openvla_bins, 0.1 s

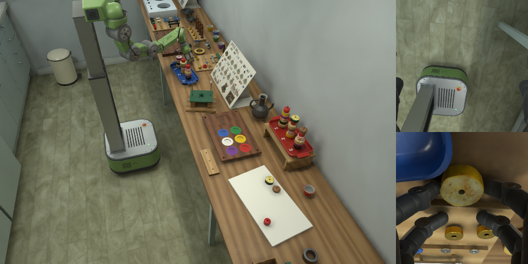R -63 -577 2362, 30 60 74, -33 -67 67, 39, tips 18 -27 146, 18 28 146, -18 23 146, -18 -23 146. L -716 -1012 2602, 0 70 71, 93 -26 26, 126, tips 18 74 147, 18 -74 147, -18 -74 147, -18 74 147. Base. Camera 2141, 0 -70 -71

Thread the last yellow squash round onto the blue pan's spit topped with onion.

128 128 128 128 128 128 48 128 129 128 128 128 128 128 127 127 128 128 128 128 128 128 128 128 128 255 128 128 128 128 128 128 128 128 128 128 128 128 128 128 128
